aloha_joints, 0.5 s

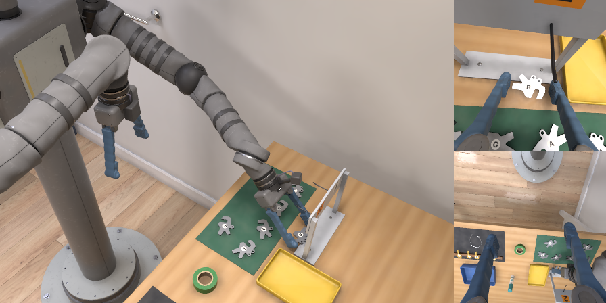R joints 100 37 -79 121 -118 125 -142, 399 -115 292, 0 0 -100, -7 100 0, 124. L joints 61 9 -69 52 -161 53 21, 806 33 22, 68 -18 -71, -27 -96 -2, 74. Camera 879 -654 965, -28 66 -70, 92 40 1
[1.067, 0.151, -1.199, 0.913, -2.811, 0.927, 0.368, 0.60, 1.746, 0.648, -1.382, 2.105, -2.058, 2.177, -2.478, 1.00]

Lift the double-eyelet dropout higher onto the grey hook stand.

[1.177, 0.057, -1.286, 0.687, -2.561, 0.989, 0.219, 0.60, 1.746, 0.648, -1.382, 2.105, -2.058, 2.177, -2.478, 1.00]
